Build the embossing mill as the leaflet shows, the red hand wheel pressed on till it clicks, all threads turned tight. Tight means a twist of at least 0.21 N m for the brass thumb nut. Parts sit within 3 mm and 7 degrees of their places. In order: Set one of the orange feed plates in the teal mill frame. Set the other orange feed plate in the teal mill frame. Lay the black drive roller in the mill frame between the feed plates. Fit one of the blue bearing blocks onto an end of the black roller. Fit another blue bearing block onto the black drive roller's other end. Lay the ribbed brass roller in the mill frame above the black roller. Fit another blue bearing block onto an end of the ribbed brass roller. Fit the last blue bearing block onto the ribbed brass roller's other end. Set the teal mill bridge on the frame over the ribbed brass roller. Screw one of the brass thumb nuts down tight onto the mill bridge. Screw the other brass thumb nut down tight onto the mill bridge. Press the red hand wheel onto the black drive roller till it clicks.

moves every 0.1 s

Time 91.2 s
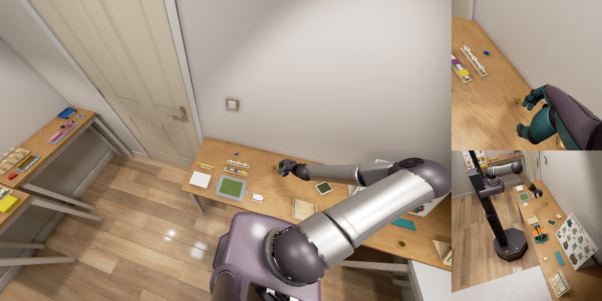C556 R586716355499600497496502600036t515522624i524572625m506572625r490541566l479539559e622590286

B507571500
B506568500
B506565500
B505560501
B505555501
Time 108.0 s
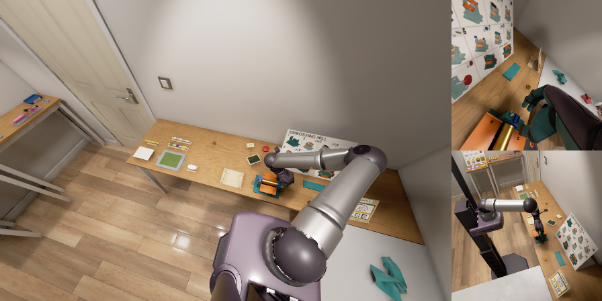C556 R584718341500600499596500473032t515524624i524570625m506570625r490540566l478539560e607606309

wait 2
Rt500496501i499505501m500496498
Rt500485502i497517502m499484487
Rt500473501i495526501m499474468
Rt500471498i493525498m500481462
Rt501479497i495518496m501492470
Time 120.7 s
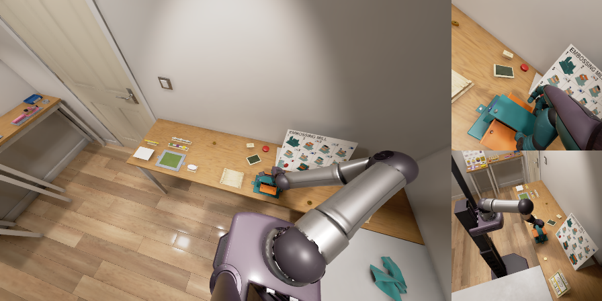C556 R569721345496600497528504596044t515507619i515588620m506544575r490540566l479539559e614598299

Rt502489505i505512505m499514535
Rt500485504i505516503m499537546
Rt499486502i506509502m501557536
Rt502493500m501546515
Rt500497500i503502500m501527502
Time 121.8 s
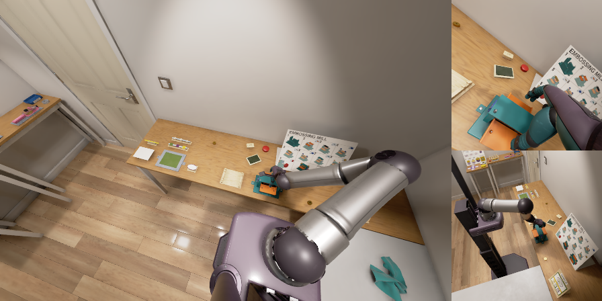C556 R569720345496600497527504596088t515496624i523597626m506599625r490540566l479539559e614596298

R528472487501486500500t500511500i500490500m500488500
R543483481501482499500t500513500i500489500m500488500
R551498476501479499500t500512500i500489500m500488500
R554512475501477499500t500509500i500489500m500489500
R553520475500476500500t500502500i500499500m500498500
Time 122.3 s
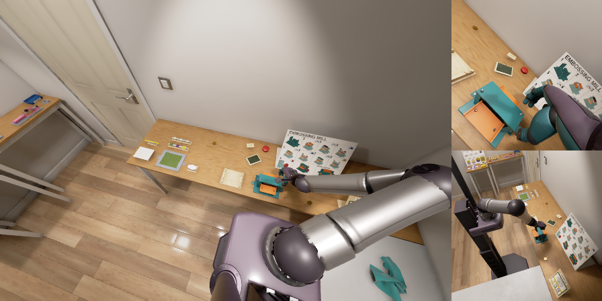C556 R584715339498600498502502600047t515517625i523578626m506579625r490540566l479539559e621588280

R550524476500476500500t500512498i500495499m500494499r500500498l500500498
R549524476501476500500t500501500i500497500m500498500r499500500l500499500
R548524476501477499500t501510498i500491499m500492499r500500499l500500499
R549524476501477499500t500496500i500499500m500499500r500500501l500500501
R549524476501477499500e508547446
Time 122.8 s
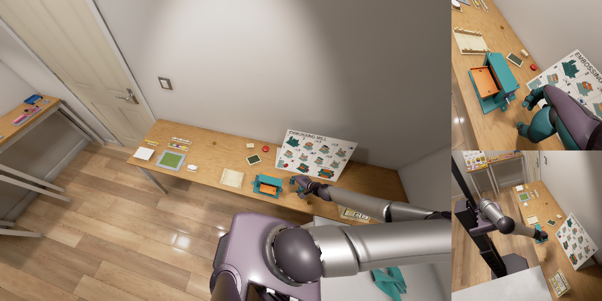C556 R604724330500600498470502595032t516525623i523571625m506572625r490540565l478539558e630602255

R550525477501476500500
R551526476501476500500
R552527476501476500500i500501500
R550530476501478500500
R546532478501481500500
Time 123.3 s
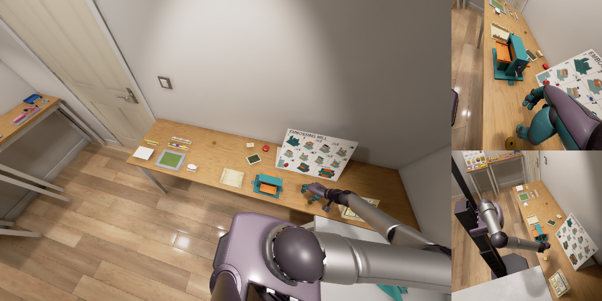C556 R624733322501600499441501581040t515519624i523574625m506574625r490540566l478539559e630619241

R534530483500486500500
R522525488500490500500
R510517494
hold
hold
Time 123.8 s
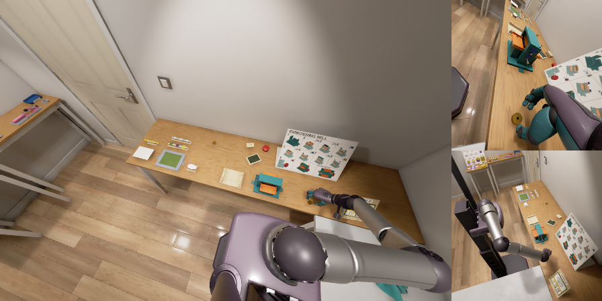C556 R634743317500600500430500572040t515519624i523574625m506574625r490540566l478539559e629631242

hold
R499499499
hold
R499499499
R499501499
R499508500
R498516500
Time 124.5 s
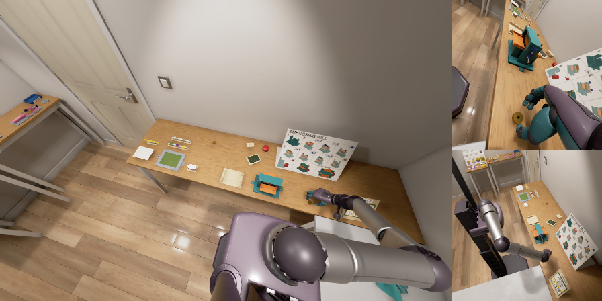C556 R634744317500600500430500572040t515519624i523574625m506574625r490540566l478539559e629631242

R498521500
R498522500t500505500i500495500m500495500
R499517500t500511500i500489500m500489500
R499511500t500511500i500489500m500489500
Ri500496500m500497500
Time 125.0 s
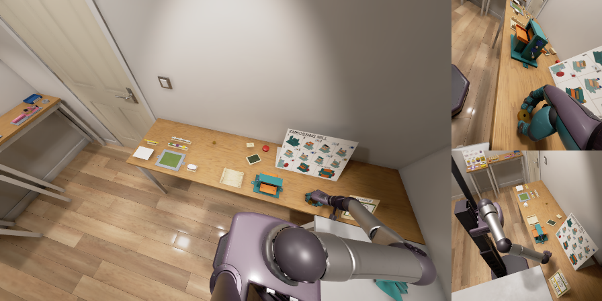C556 R634751317500600500430500572022t515527624i524565625m506565625r490540566l478539559e628637244

Rt500503499m500500499
R499501499t501510497i499497499m500496498r500500497l501500498
Rt502517495i499492498m500492497
Rt501513496i499494498m500494498r500500497l501501497
Rt501514496i499493498m500493498r500500497
Rt501515495m500493497r500500497l501500498
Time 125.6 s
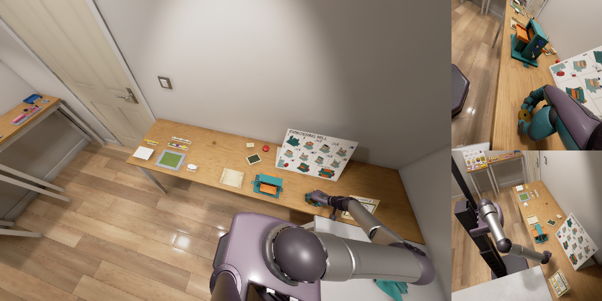C556 R634751317500600500430500572020t515530623i523565625m506565624r490540562l479540556e628638244

Rt501517495i499491497m500490497r500500497l500500498
R499495500r500500497l500500498
R499488500t501511497i499494498m500493498l500500498
R498474500500498500500i499494499r500501497l500501498
R497459500500494500500l500501498
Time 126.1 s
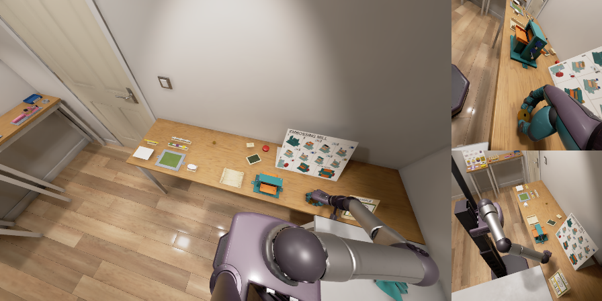C556 R634749317500600500430500571020t516529624i524564625m506564625r490540558l479540553e629635244

R489447503500486500500
R478442507500477500500r499501499l500501499
R464445512500468500500
R453455516500463500500t501514497i499493498r500502499e503468528
R446466518500460501500t501516495i499492497m499492497e501478536
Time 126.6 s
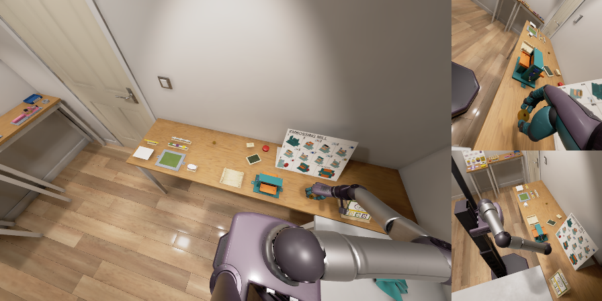C556 R625728321501600500412501547020t516529624i524564625m506564625r490542556l478542551e631619247

R443476519500459501500t501518495i499491497m499491497e499487542
R443482519500459501500t501516495i499492497m500492497e497491547
R443485519500459500500t501514496i498493498m500493497e494491552
R444486518500459500500t500512497i498495499m500494498e491491555
R445487518499459500500e488493556
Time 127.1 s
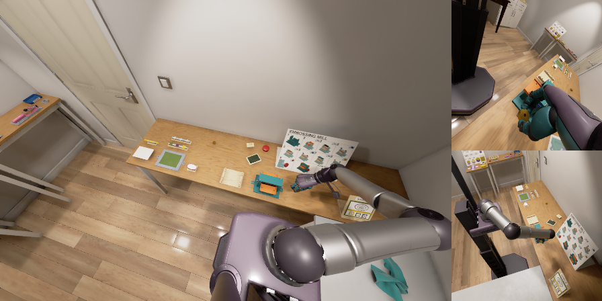C556 R603720328500600501400500492020t516529624i523564625m506564625r490543556l478542551e630614265

R445486518499459500500i499494498e485495556
R445487518500459500500
R444487519500459500500
R443486519500459500500
R440486520500459500500
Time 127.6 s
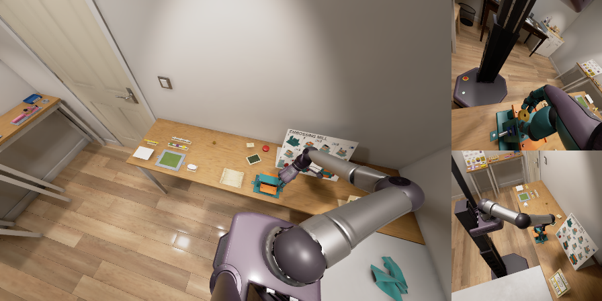C556 R584717335500600500417500445020t515529624i523564625m506564625r490543556l478542551e622612288

R437486521500459500500
R435489521500461500500e456503562
R436495521500464500500t501513496
R446504518500471500500t501512497
R464514511500481500500
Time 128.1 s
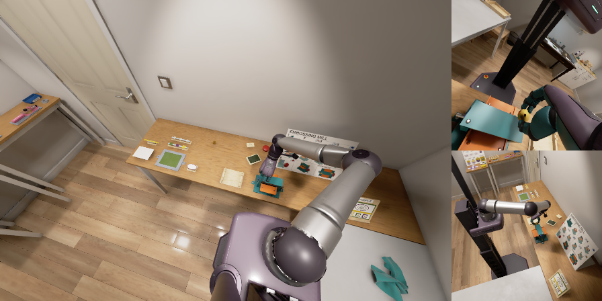C556 R558712344500600500460500408020t515529624i523564625m506564625r490543556l478542551e607612311

R482517505500490500500
hold
hold
hold
hold
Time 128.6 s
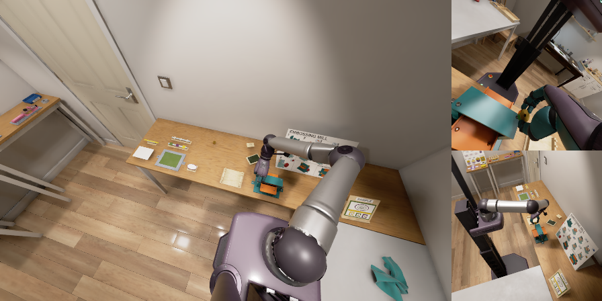C556 R553717345500600500469500405020t515529624i523564625m506564625r490543556l478542551e602615315

R501504498
R502508498
R502512498
R501512498
R500509498
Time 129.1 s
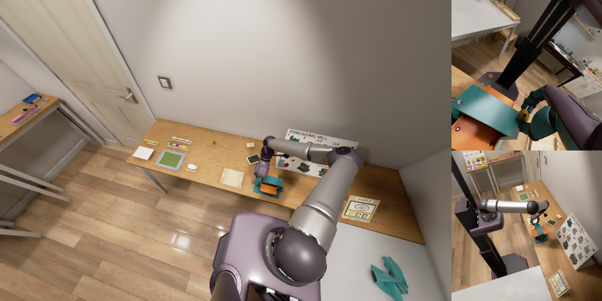C556 R553720345500600500468500405020t515529624i523564625m506564625r490543556l478542551e601617316

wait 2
Rt500514495m500493497
Rt500516495i499493498m500492497
Rt501518494i499492498m500491497
R500500499500512500500t502527490i498487496m500487495
R500500499501534500500t503531487i498485495m499485493e523505478
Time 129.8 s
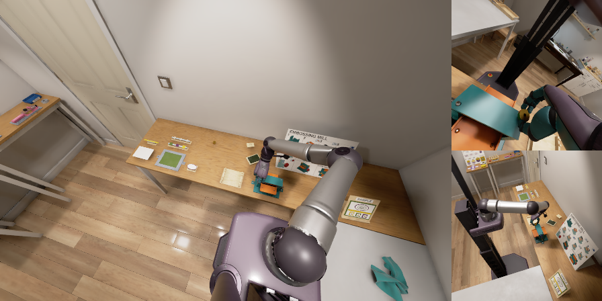C556 R554721345500600500463500407019t515529624i524564625m506563625r490543556l478542551e601618315

R500500499501555500500t503532487i498484495m499484493
R500500499500569500500t502531487
R500500499500574501500t502530488i497486495m500486494
R500500499500576501500t502527490i497488496m500487495
R500500499501577501500t503525491i498489497m500488496
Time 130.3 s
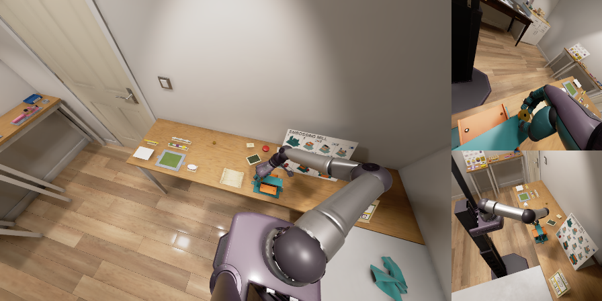C556 R553722345501600500404501473019t515529624i523563625m505563625r490543556l478542551e616618300

R500500500500577500500t502524492i499490497m500489496
R499500500500576501500t502522493m500490496
R498500499500575501500t502520493i498491497
R498500499501574501500t502519494i498493498m500492497
R498499500501575501500t502519494
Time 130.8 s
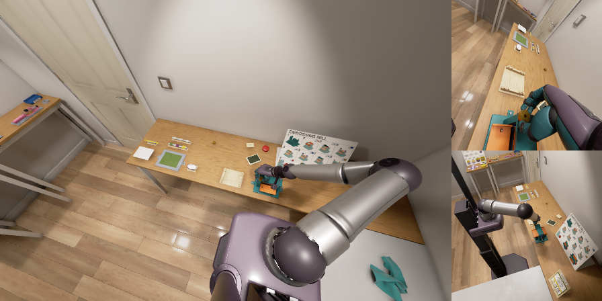C556 R552722345500600499426501568020t513528624i523562625m505563625r490543556l478542551e617602295

R500499500501576500500t503521494e446465556
R501499500501576499500
R502500500500576498500
R502500499500576497500t506522493e462516541
R502500498499576497500
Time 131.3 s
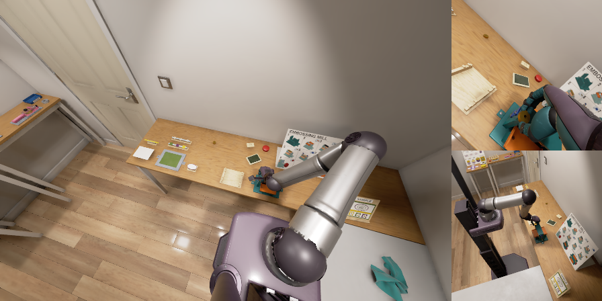C556 R553721346498600500521500598020t513527624i523561625m505562625r490543556l478542551e600595314

R501500498499576497500e472533530
R500500498499576498500
R500500498499576498500e484541518
R499500498499576499500
R499500498499576499500t504523493i499493498
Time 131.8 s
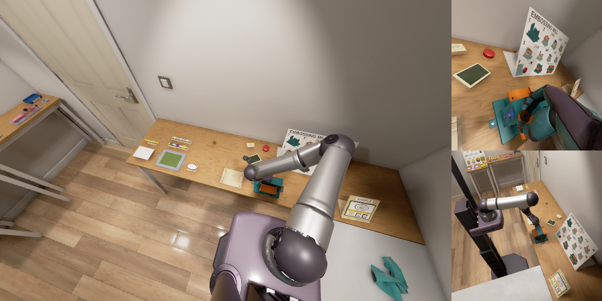C556 R554722346499600501595501532020t514528624i523562625m505563625r490543556l478542551e592608323

R499500498499576500500
R499500499499576500500e500537500
R499500499499577500500
R500500499500577500500t504520493m500491496
R500500499500577500500e517531485
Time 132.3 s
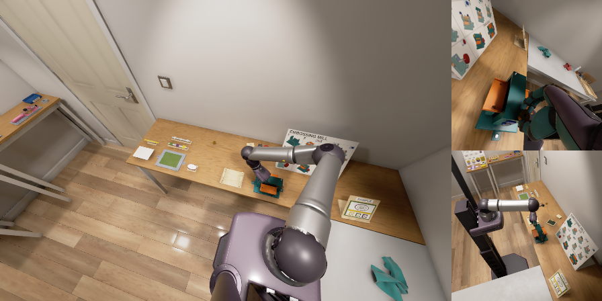C556 R554721345500600501576500435019t515529624i524563625m505564625r490543556l478542551e593622322

R500500499500576501500t503519494
R500500499500566501500t501511497i499495498m500495498
R500500499499546501500t499501500i500499500m500499500
R500500499499525500500t499498500i500502500m500502500
R500500499500512500500t500497500i500504500m500504500
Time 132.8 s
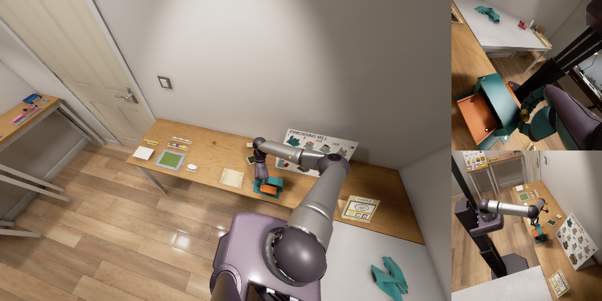C556 R553721345500600500518500402023t515527624i524564626m505565625r490543556l478542551e599630316

R499500499500495500500t501495500i500508500m500507500r500499502l500499501
R500499500501471501500t501495500r500498504l501498503
R500499500500447501500t500497500i500503500m501503500r500499503l501498506e481486517
R500499500500432500500r500499506l500500504
R499499499500426499500l500500502
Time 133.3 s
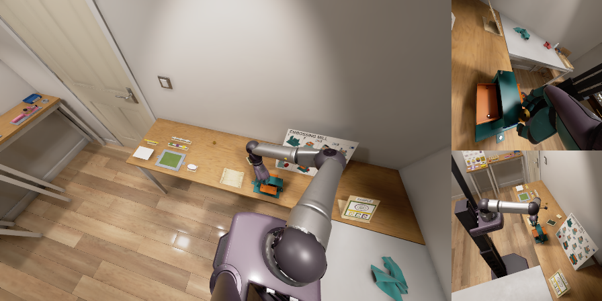C556 R553722345499600500555501416035t515522624i524572625m506571625r490541561l479540556e595626320

R500499499500425499500r499500503l500500502
R500499499500425499500r500500502e489469509
R500499498500425500500r500500502l500500502
R499498498500425500500e499468500
R499498498500424500500r500499501
